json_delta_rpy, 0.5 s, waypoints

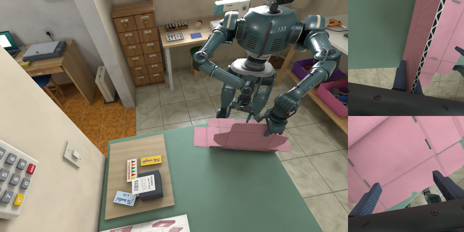R 465 -43 911, 18 -2 -98, -10 -99 0, 100. L 618 83 1024, 1 0 -100, -97 -22 -1, 2. Base. Camera 1156 -134 1727, -57 -27 -78, -34 94 -8

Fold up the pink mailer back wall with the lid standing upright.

{"right": {"position": {"x": -16.4, "y": 0.4, "z": -20.0}, "rotation": {"roll": 0.6, "pitch": 4.6, "yaw": -3.1}}, "left": {"position": {"x": -10.0, "y": -32.8, "z": -5.1}, "rotation": {"roll": 0.5, "pitch": 0.2, "yaw": -21.2}, "grip": 0.00}}
